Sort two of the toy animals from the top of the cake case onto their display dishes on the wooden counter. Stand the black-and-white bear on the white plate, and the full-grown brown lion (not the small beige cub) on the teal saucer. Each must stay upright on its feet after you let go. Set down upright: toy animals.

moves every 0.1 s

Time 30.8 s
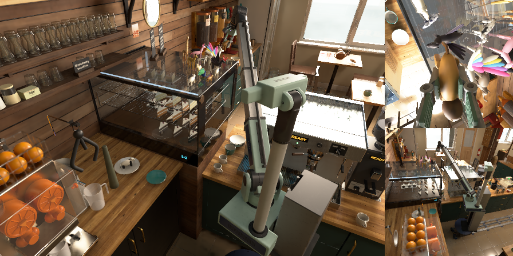C535 R552619669473593525428463559022e569582635

R456493439503498501500
R453499440502498501500
R452505441502498501500
R451508442501497501500
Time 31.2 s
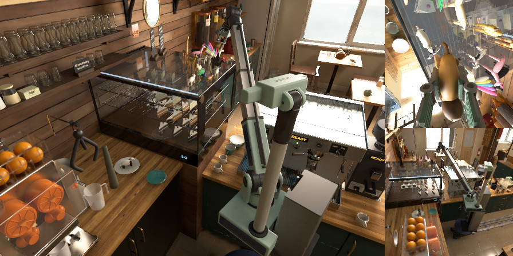C535 R540617652471592527428461557022e557582616

R450512443501497501500
R450514443501497501500
R449515444500497501500
R449516444500497501500
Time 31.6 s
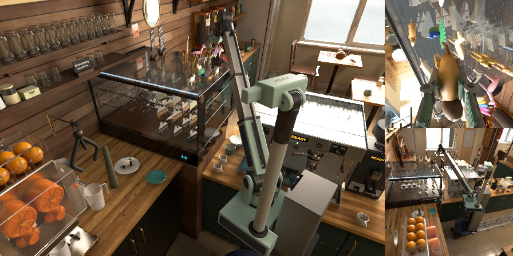C535 R522622632470591528426459554022e544587599

R450517444500497501500
R450519445500497500500
R450519445499496500500
R450519445499496500500
